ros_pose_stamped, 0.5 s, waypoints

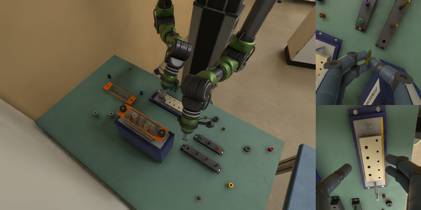R 411 25 102, -2 1 -100, -100 4 2, 60, tips 0 -39 145, 12 38 147, -12 38 147. L 544 198 125, -10 3 -99, 96 28 -8, 0, tips 0 8 145, 12 -9 147, -12 -4 145. Base. Camera 825 255 763, -43 -31 -85, -56 83 -2
right_pose: {position: {x: 0.4106, y: 0.0248, z: 0.1019}, orientation: {x: 0.693, y: -0.721, z: -0.012, w: 0.004}}
right_gripper: {position: 0.0597}
right_thumb: {thumb_x: 0.0000, thumb_y: -0.0387, thumb_z: 0.1451}
right_index: {index_x: 0.0115, index_y: 0.0381, index_z: 0.1468}
right_middle: {middle_x: -0.0115, middle_y: 0.0381, middle_z: 0.1469}
left_pose: {position: {x: 0.5441, y: 0.1978, z: 0.1251}, orientation: {x: -0.599, y: -0.799, z: 0.017, w: 0.047}}
left_gripper: {position: 0.0000}
left_thumb: {thumb_x: 0.0000, thumb_y: 0.0076, thumb_z: 0.1453}
left_index: {index_x: 0.0115, index_y: -0.0095, index_z: 0.1472}
left_middle: {middle_x: -0.0115, middle_y: -0.0038, middle_z: 0.1451}
base: {forward: 0.0000, left: 0.0000, turn_left: 0.000}

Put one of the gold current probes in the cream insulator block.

right_pose: {position: {x: 0.4876, y: -0.0754, z: 0.1005}, orientation: {x: 0.651, y: -0.759, z: -0.029, w: 0.020}}
right_gripper: {position: 0.0604}
right_thumb: {thumb_x: 0.0000, thumb_y: -0.0383, thumb_z: 0.1451}
right_index: {index_x: 0.0115, index_y: 0.0388, index_z: 0.1468}
right_middle: {middle_x: -0.0115, middle_y: 0.0388, middle_z: 0.1469}
left_pose: {position: {x: 0.4490, y: 0.1124, z: 0.1171}, orientation: {x: -0.664, y: -0.746, z: 0.016, w: 0.050}}
left_thumb: {thumb_x: 0.0000, thumb_y: 0.0027, thumb_z: 0.1434}
left_index: {index_x: 0.0115, index_y: -0.0019, index_z: 0.1440}
left_middle: {middle_x: -0.0115, middle_y: -0.0032, middle_z: 0.1449}
base: {forward: 0.0000, left: -0.0003, turn_left: 0.000}
